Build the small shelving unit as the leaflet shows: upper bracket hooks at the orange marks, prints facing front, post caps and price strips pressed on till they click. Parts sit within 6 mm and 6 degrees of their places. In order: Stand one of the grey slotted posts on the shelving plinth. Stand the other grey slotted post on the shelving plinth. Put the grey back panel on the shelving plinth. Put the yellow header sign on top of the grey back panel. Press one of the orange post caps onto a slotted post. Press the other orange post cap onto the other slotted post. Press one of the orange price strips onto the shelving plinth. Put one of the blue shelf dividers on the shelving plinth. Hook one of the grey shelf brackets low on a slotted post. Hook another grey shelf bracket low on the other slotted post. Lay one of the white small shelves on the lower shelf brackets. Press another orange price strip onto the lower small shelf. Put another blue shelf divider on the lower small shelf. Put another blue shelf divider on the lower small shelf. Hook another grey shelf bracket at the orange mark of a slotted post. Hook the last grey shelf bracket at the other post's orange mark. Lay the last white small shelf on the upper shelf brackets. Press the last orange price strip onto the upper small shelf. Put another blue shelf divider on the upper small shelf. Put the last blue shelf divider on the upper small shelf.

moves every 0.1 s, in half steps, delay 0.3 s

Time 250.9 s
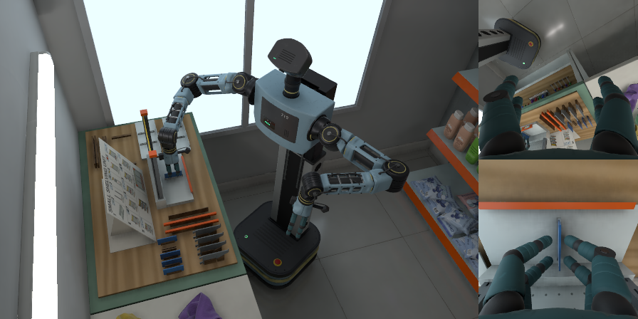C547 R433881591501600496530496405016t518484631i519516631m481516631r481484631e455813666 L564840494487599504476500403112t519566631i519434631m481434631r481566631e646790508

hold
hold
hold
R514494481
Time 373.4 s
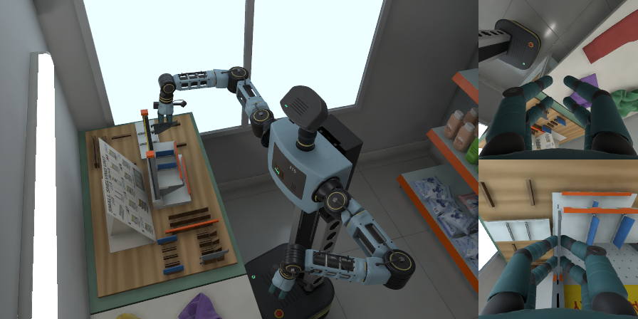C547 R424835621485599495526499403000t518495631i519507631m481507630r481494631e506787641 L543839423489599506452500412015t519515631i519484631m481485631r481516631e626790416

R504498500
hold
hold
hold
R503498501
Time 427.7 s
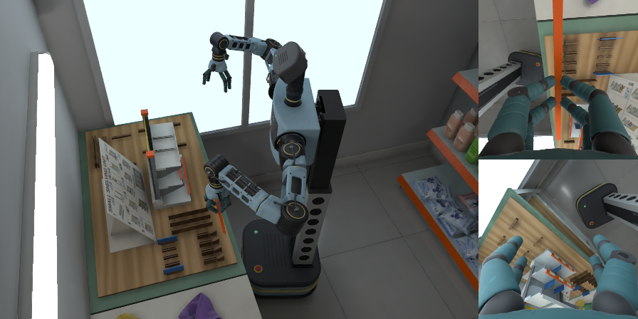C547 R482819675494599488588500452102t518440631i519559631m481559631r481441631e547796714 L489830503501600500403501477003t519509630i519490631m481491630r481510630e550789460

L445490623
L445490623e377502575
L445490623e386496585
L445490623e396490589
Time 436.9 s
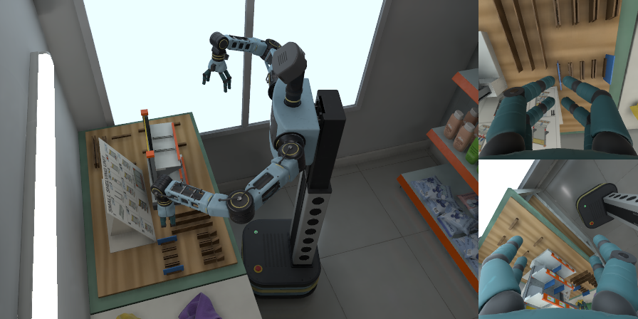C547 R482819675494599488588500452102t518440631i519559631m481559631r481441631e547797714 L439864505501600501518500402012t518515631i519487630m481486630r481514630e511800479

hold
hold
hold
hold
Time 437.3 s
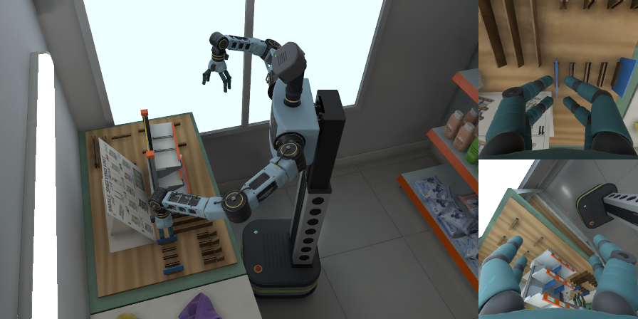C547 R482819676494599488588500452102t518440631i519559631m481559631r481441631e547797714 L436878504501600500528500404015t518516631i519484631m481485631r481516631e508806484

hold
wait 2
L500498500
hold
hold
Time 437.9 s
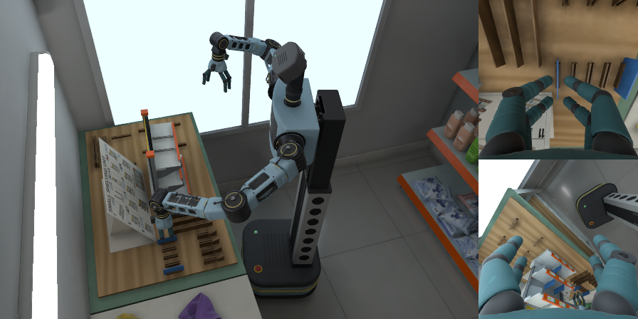C547 R482819676494599488588500452102t518440631i519559631m481559631r481441631e547797714 L435879504500600500528500404015t518516631i519484631m481485631r481516631e507807484

hold
L503514501
L503528501
L503542501
L503548501
L503546501
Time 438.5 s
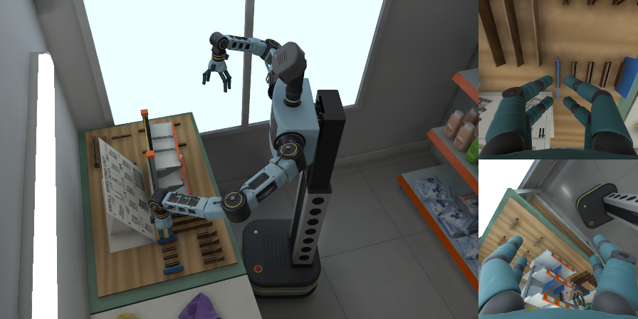C547 R482819676494599488588500452102t518440631i519559631m481559631r481441631e547797714 L435880504500600500528500404015t518516631i519484631m481485631r481516631e507807485

L503540501
L504526500
hold
hold
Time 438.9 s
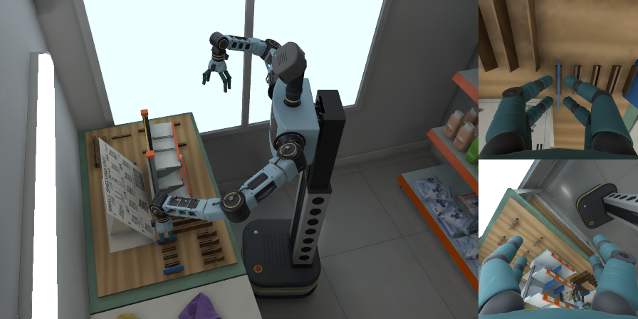C547 R482819676494599488588500452102t518440631i519559631m481559631r481441631e547797714 L435887504500600500528500404015t518516631i519484631m481485631r481516631e506810487

Lt500494500i500505500m500505500r500495500
hold
Lt500494500i500505500m500505500r500495500
Lt500494500i500505500m500505500r500495500
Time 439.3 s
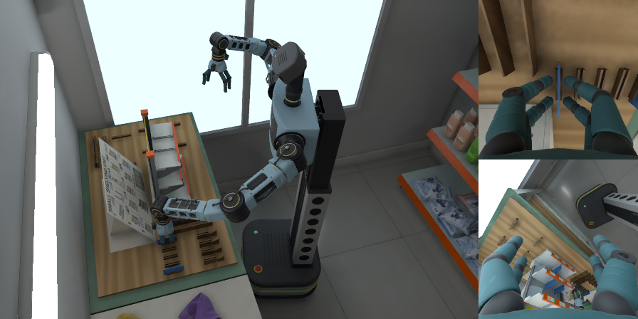C547 R482819676494599488588500452102t518440631i519559631m481559631r481441631e547797714 L435890505500600500528500404015t518516631i519484631m481485631r481516631e506812488

Lt500494500i500505500m500505500r500495500
Li500505500m500505500r500495500
Lt500499499i500501500m500501500r500495500
Lt500493496i500510495m500510495r500491496
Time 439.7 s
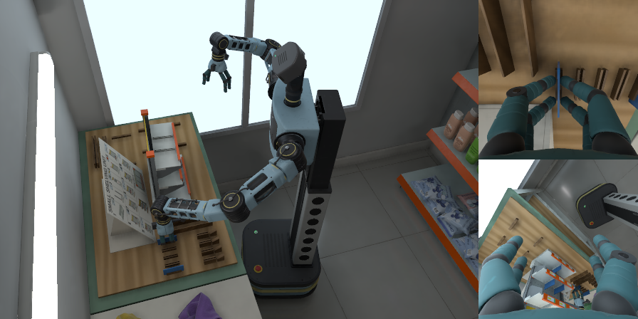C547 R482819676494599488588500452102t518440631i519559631m481559631r481441631e547797714 L435890505500600500528500404003t518509631i519489631m481490631r481511631e506812488

Lt500486492i500519489m500519489r500483490
Lt500482490i500526484m500526484r500477485
Li500524485
Li500524486m500524486
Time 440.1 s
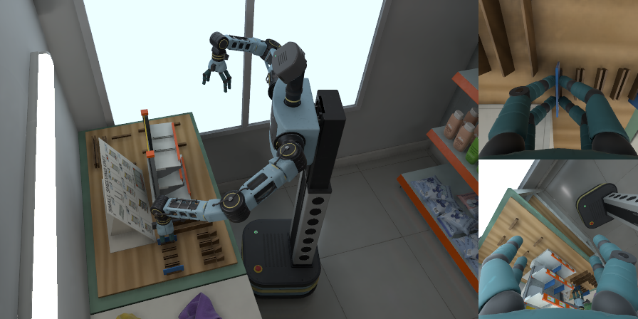C547 R482819676494599488588500452102t518440631i519559631m481559631r481441631e547797714 L435890504500600500528500404000t518507631i519491632m481491632r481507632e506812488

L502496499
L502484499t500484492
L502470499
L502456499
L502450499e500474489
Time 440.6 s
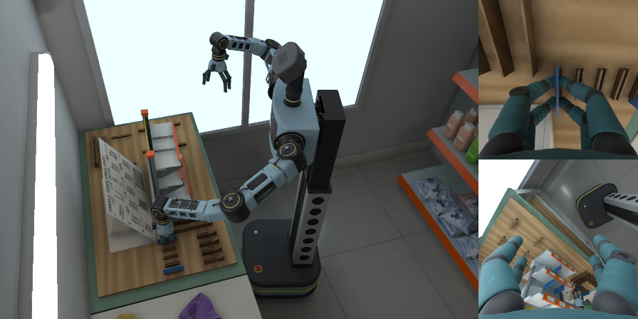C547 R482819676494599488588500452102t518440631i519559631m481559631r481441631e547797714 L435890504500600500528500404000t518506630i519493631m481493631r481506630e506812488

L503452501
L503458501
L502472499
hold
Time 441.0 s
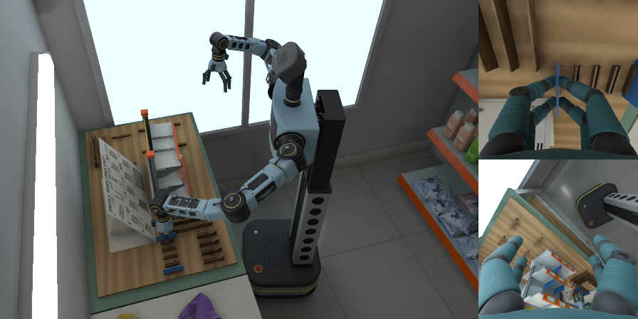C547 R482819676494599488588500452102t518440631i519559631m481559631r481441631e547797714 L435885504500600500528500404000t518506631i519493631m481493631r481506630e507809486

hold
hold
hold
L505478513502500499500
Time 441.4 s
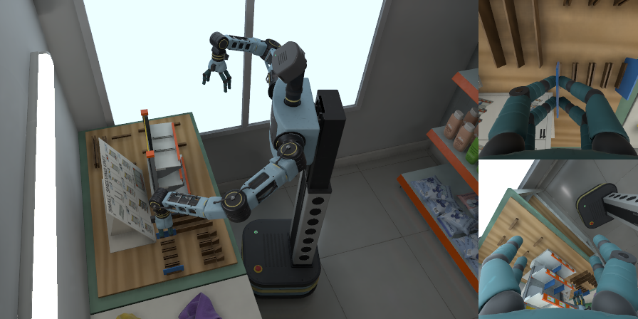C547 R482819676494599488588500452102t518440631i519559631m481559631r481441631e547797714 L435879505500600500528500404000t518506631i519493631m481493631r481506630e507806485

L510458528503500501500
L514430548
L520410563504500500500
L523396575505500502500
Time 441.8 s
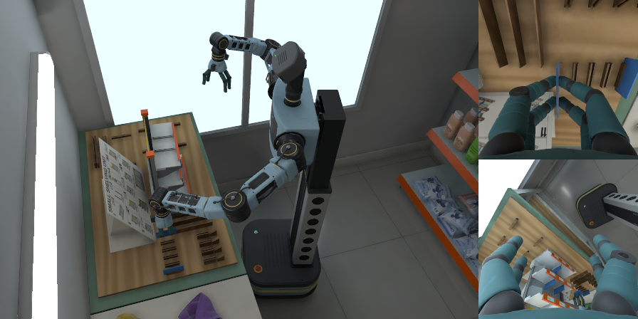C547 R482819676494599488588500452102t518440631i519559631m481559631r481441631e547797714 L435878506500600500528500404000t518506631i519493631m481493631r481506630e507806485

L522388580505500502500
L523386581505500502500
L521386582e485458511
L520388585504502500500
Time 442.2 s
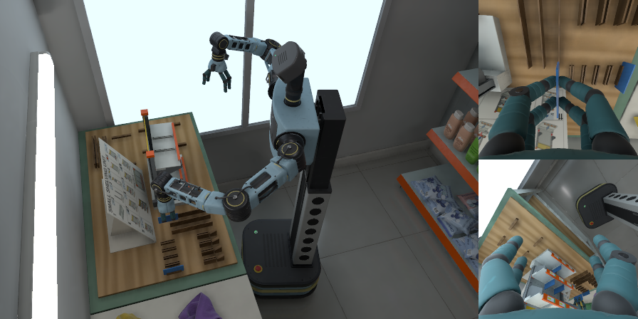C547 R482819676494599488588500452102t518440631i519559631m481559631r481441631e547797714 L438864516499600502528503404000t518506631i519493631m481493631r481506630e508802482

L519390587504502500500
L517394593504502500500
L516396595504502500500
L515398598505502502500
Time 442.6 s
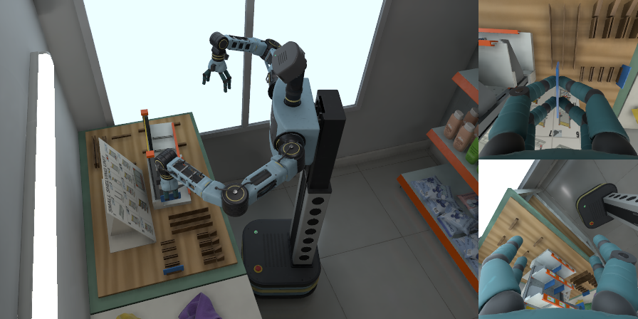C547 R482819676494599488588500452102t518440631i519559631m481559631r481441631e547797714 L441845530497600504528505404000t518506631i519493631m481493631r481506630e506796483

L513400599
L511406604503502503500
L509414609502502504500
L505428617500504504500e464454591
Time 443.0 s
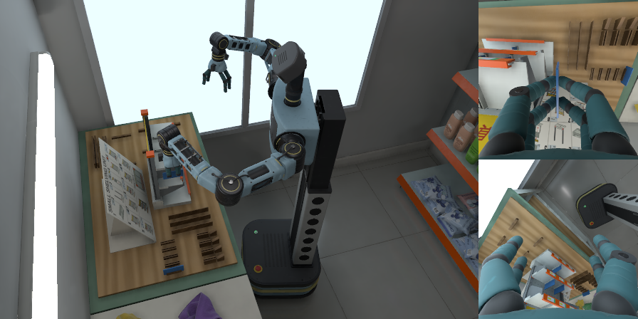C547 R482819676494599488588500452102t518440631i519559631m481559631r481441631e547797714 L443828545496600507527507404000t518506631i519493631m481493631r481506630e501790490

L501444623498504505500
L493472622496504506500
L483500615494504507500
L480520593494504507500
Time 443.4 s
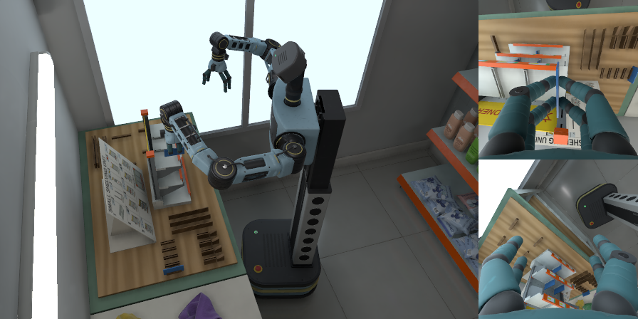C547 R482819676494599488588500452102t518440631i519559631m481559631r481441631e547797714 L443815564495600507525508404000t518506631i519493631m481493631r481506630e495784502

L481526569
L488520538
hold
hold
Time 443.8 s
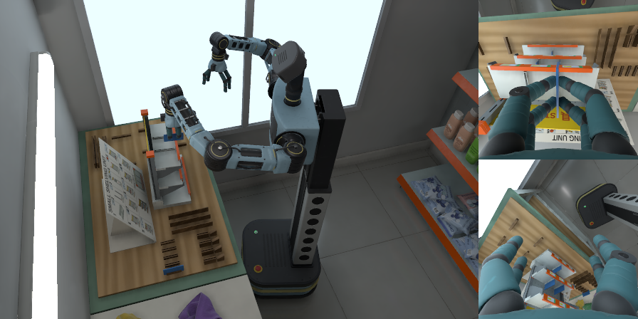C547 R482819676494599488588500452102t518440631i519559631m481559631r481441631e547797714 L440814582493600503523505403000t518506631i519493631m481493631r481506630e490780520

hold
hold
hold
hold
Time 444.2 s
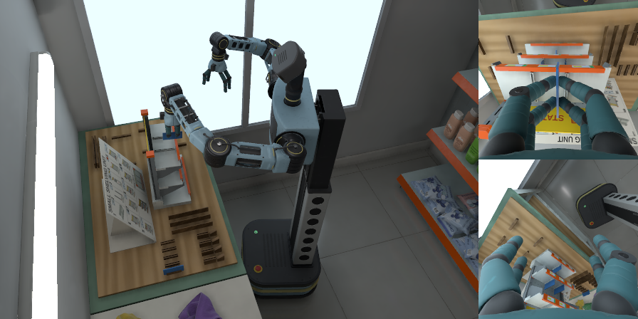C547 R482819676494599488588500452102t518440631i519559631m481559631r481441631e547797714 L439816585491600503523505403000t518506631i519493631m481493631r481506630e490780525

hold
L505498496
hold
hold
L503500497
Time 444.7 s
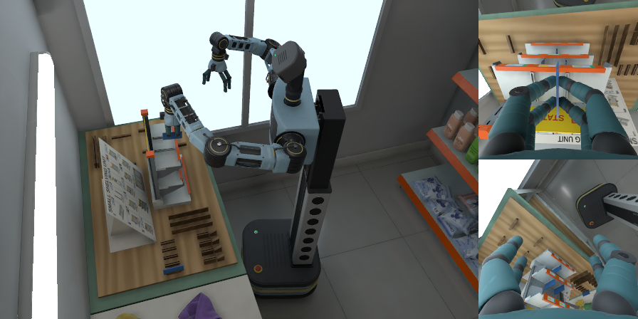C547 R482819676494599488588500452102t518440631i519559631m481559631r481441631e547797714 L439816586491600503523505403000t518506631i519493631m481493631r481506630e490780525

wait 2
B503497500
B513489499
B523481499
Lt500485492i500524485m500524485 B528477499
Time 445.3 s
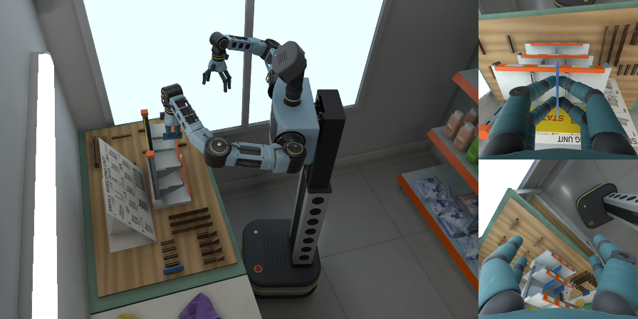C547 R482819676494599488588500452102t518440631i519559631m481559631r481441631e547797714 L439816585491600503523505403000t518506631i519493631m481493631r481506630e490780525

B525480500
B514488500
hold
hold
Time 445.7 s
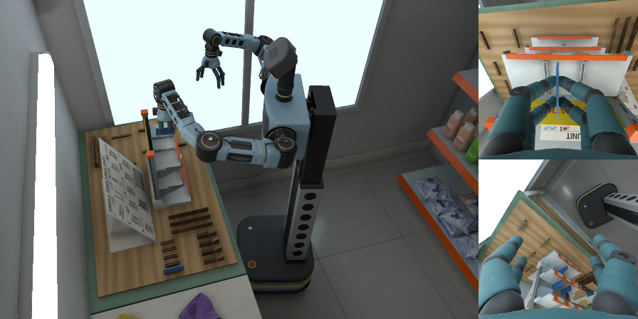C547 R472820684494599488588500452102t518440631i519559631m481559631r481441631e539796721 L428817594491600503522505403000t518506631i519493631m481493631r481506630e481780532

hold
hold
hold
hold
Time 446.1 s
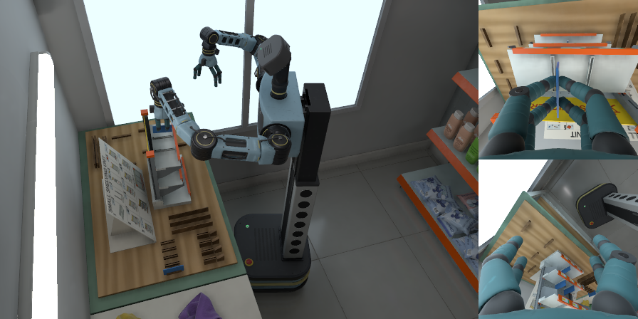C547 R471819685493599488588500452102t518440631i519559631m481559631r481441631e535797724 L428816594491599504522506403000t518506631i519493631m481493630r481506630e477780533

hold
hold
hold
hold
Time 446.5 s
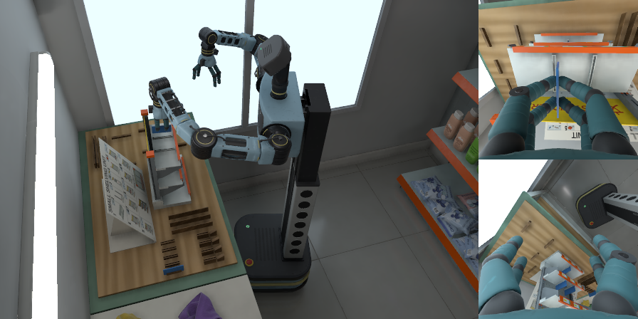C547 R469820686494599488588499452102t518440631i519559631m481559631r481441631e535796724 L426817596492600503522505403000t518506631i519493631m481493630r481506630e477780535

hold
L496514506498500501500
L496526510
L497534514
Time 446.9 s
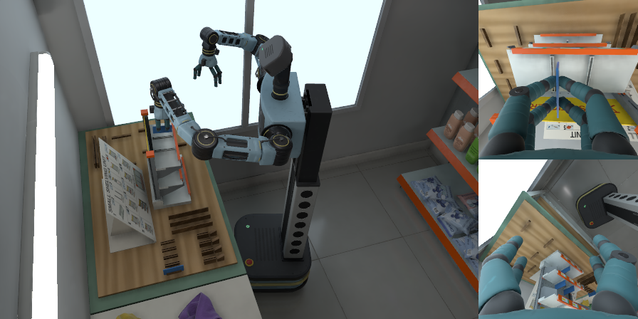C547 R470819685494599488588500452102t518440631i519559631m481559631r481441631e535797724 L427816595491600504522505403000t518506631i519493631m481493630r481506630e477780534

L499534513
L500524511
hold
hold
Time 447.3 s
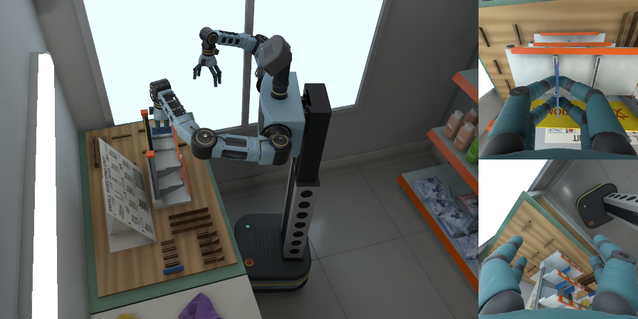C547 R470819686494599488588500452102t518440631i519559631m481559631r481441631e535797724 L426821597491600503522504403000t518506631i519493631m481493630r481506630e477782536

hold
L503500497
hold
hold
L503502497
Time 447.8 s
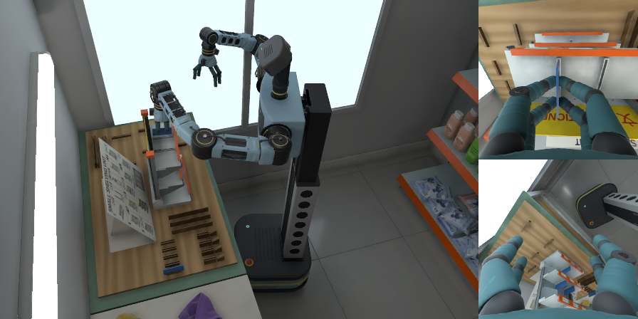C547 R470819686494599488588500452102t518440631i519559631m481559631r481441631e535797724 L426823599491600503522505403000t518506631i519493631m481493630r481506630e477783537

L502506495
L502508495
L502508495t500486493
L501504497
L502502499
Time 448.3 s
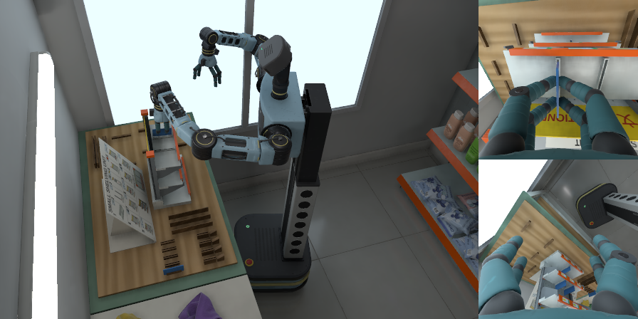C547 R470819686494599488588500452102t518440631i519559631m481559631r481441631e535797724 L426824598491600503522505403000t518506631i519493631m481493630r481506630e477783537

L501502502
L503504501
L502506499
L503506497
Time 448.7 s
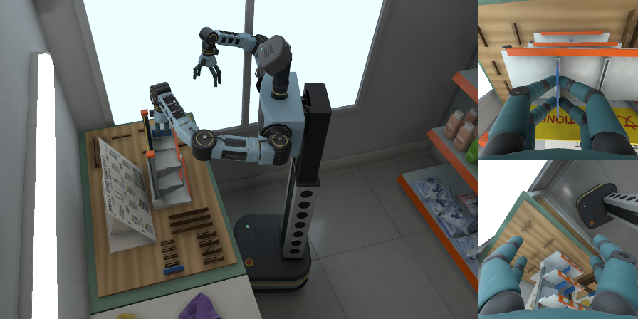C547 R470819686494599488588500452102t518440631i519559631m481559631r481441631e535797724 L425825598491600503522505403000t518506631i519493630m481493630r481506630e477784537

L503504497
hold
hold
hold
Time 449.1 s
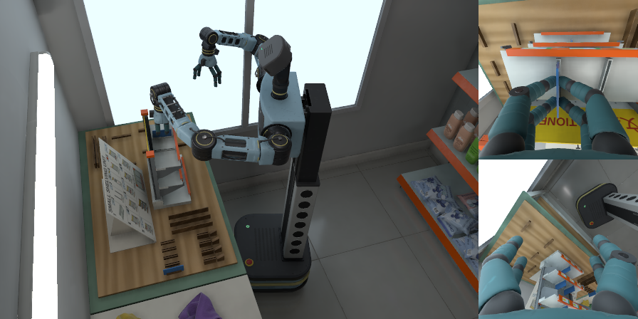C547 R470819686494599488588500452102t518440631i519559631m481559631r481441631e535797724 L425826598491600503522505403000t518506631i519493630m481493630r481506630e477785537

L503504497499500498500
L503508497500500496500
L501512497501500493500r500477485
L499512498502500490500
L501510497
hold
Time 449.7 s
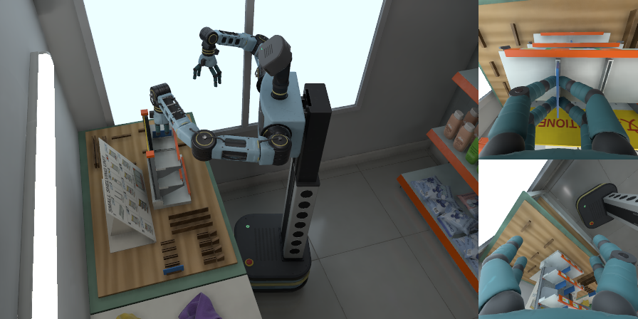C547 R470819686494599488588500452102t518440631i519559631m481559631r481441631e535797724 L425827598492600502522504403000t518506631i519493630m481493630r481506630e477785537

hold
hold
Lt500493497i500513494m500513494r500488494
Lt500499500i500499500m500500501r500500501
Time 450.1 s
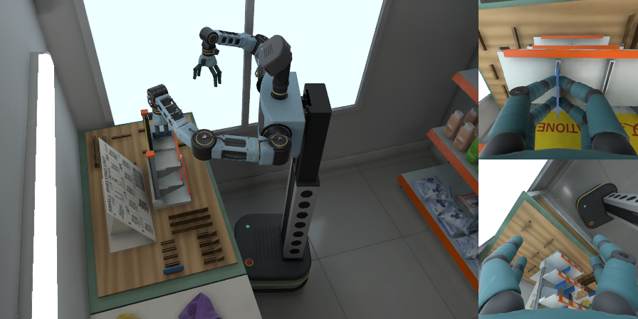C547 R470819686494599488588500452102t518440631i519559631m481559631r481441631e535797724 L425828598496600504523504403000t518506631i519493630m481493630r481506630e477786539

Lt500502500i500498500m500498500r500502500
L501504497t500504500i500496500m500496500r500504500
Lt500509500i500493500m500493500r500508500
Lt500509500i500492500m500491500r500509500
Lt500506500i500495500m500495500r500506500
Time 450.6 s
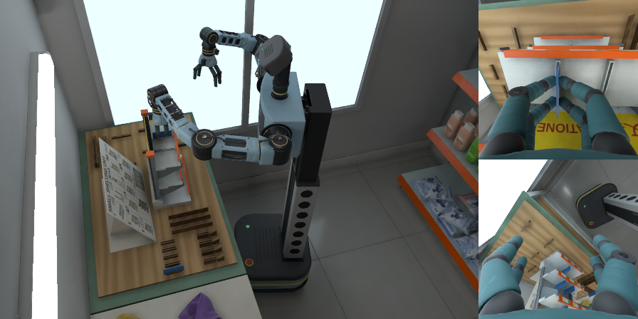C547 R470819686494599488588500452102t518440631i519559631m481559631r481441631e535797724 L425828598496600504522504403000t518507631i519491631m481491631r481508631e477786539

Li500498500
L503486497
L505464496
L505448496
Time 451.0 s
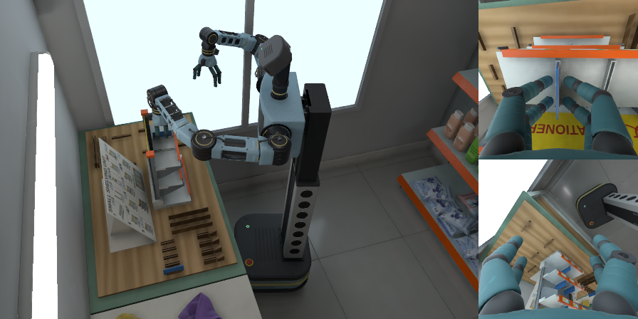C547 R470819686494599488588500452102t518440631i519559631m481559631r481441631e535797724 L425829598496600503522504403016t518516631i519484631m481484631r481516631e477786539

L505440496
L505448496
hold
hold
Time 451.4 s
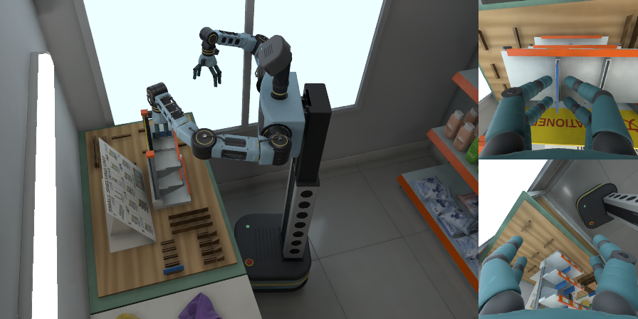C547 R470819686494599488588500452102t518440631i519559631m481559631r481441631e535797724 L425824598496600503523504403016t518516631i519484631m481484631r481516631e477784539

hold
hold
hold
L505472496
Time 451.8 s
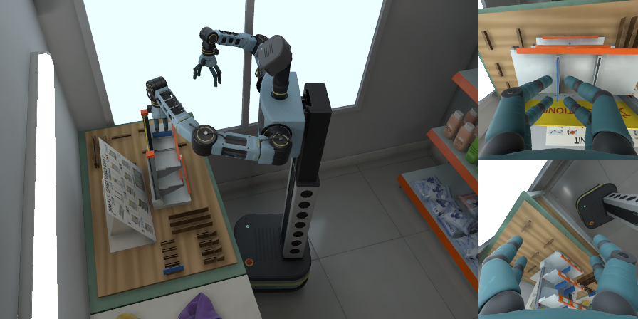C547 R470819686494599488588500452102t518440631i519559631m481559631r481441631e535797724 L425818598496600503522504403016t518516631i519484631m481484631r481516631e477781540

L507444491
L511416469e507456491
L516406446e508452468
L522424413e513456427
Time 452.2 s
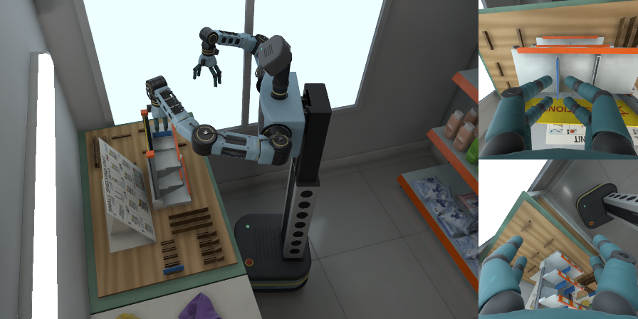C547 R470819686494599488588500452102t518440631i519559631m481559631r481441631e535797724 L425816598496600504522504403017t518516631i519484631m481484631r481516631e477781540

L526452385e518464397
L529484367e525478377
L530506360498498496500e531494377
L532518359
